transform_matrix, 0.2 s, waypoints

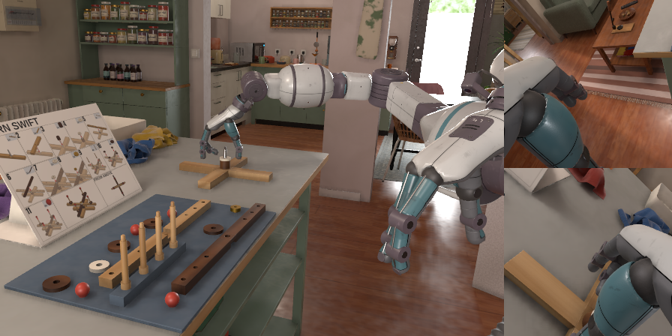R 446 -882 938, -7 0 -100, 81 -59 -6, 82, tips 25 0 153, 28 122 154, 6 83 145. L 585 138 1089, 0 0 -100, -100 0 0, 119, tips 21 14 152, 30 -130 154, 6 -130 154. Base. Camera 1025 494 1331, -43 -86 -28, -90 44 3
right matrix: 0.585 0.807 -0.074 0.446 0.809 -0.587 -0.004 -0.882 -0.047 -0.058 -0.997 0.938; gripper: 0.082; thumb: 0.025 0.000 0.153; index: 0.028 0.122 0.154; middle: 0.006 0.083 0.145
left matrix: 0.000 -1.000 0.000 0.585 -1.000 0.000 0.000 0.138 0.000 0.000 -1.000 1.089; gripper: 0.119; thumb: 0.021 0.014 0.152; index: 0.030 -0.130 0.154; middle: 0.006 -0.130 0.154
base: 0.000 0.000 0.000

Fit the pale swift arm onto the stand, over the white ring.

right matrix: 0.578 0.813 -0.076 0.446 0.815 -0.580 -0.005 -0.882 -0.048 -0.059 -0.997 0.938; gripper: 0.118; thumb: 0.022 -0.013 0.152; index: 0.033 0.129 0.154; middle: 0.009 0.130 0.154
left matrix: 0.000 -1.000 -0.001 0.585 -1.000 0.000 0.000 0.138 0.000 0.001 -1.000 1.089
